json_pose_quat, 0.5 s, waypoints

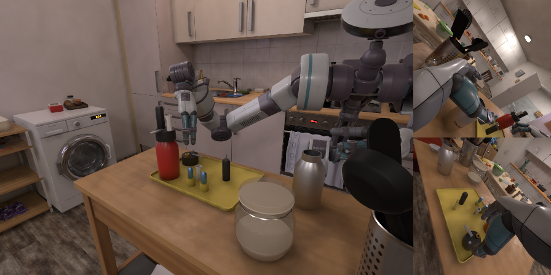R 407 -613 122, 0 0 -100, 92 40 -1, 81, tips 22 7 153, 30 109 155, 6 109 154. L 550 -138 200, -2 -100 -8, -100 2 0, 106, tips 22 5 153, 30 -121 155, 6 -121 154. Base. Camera 1152 -271 409, -88 -33 -34, -34 94 -3
{"right": {"position": [0.407, -0.613, 0.122], "rotation": [0.001, -0.548, -0.836, 0.003], "gripper": 0.081, "thumb": [0.022, 0.007, 0.153], "index": [0.030, 0.109, 0.155], "middle": [0.006, 0.109, 0.154]}, "left": {"position": [0.550, -0.138, 0.200], "rotation": [0.486, 0.515, -0.522, 0.475], "gripper": 0.106, "thumb": [0.022, 0.005, 0.153], "index": [0.030, -0.121, 0.155], "middle": [0.006, -0.121, 0.154]}, "base": [0.000, 0.000, 0.000]}

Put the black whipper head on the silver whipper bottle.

{"right": {"position": [0.407, -0.617, 0.053], "gripper": 0.082, "middle": [0.006, 0.110, 0.154]}, "left": {"position": [0.550, -0.192, 0.114], "gripper": 0.098, "thumb": [0.021, 0.001, 0.153], "index": [0.030, -0.116, 0.155], "middle": [0.006, -0.117, 0.154]}}
